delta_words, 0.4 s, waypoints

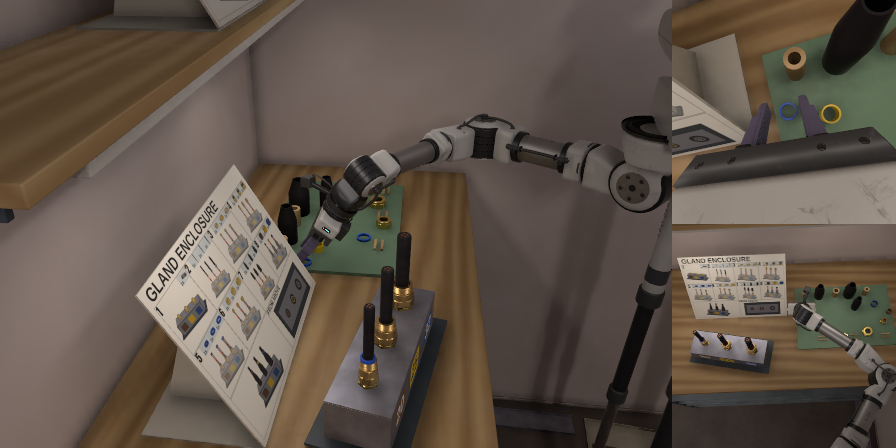R -76 663 1063, -56 82 10, 18 1 98, 40. Base. Camera 708, -1 49 87, 100 1 0

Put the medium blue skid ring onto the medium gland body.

R down 19 tipaway 0 B500500500
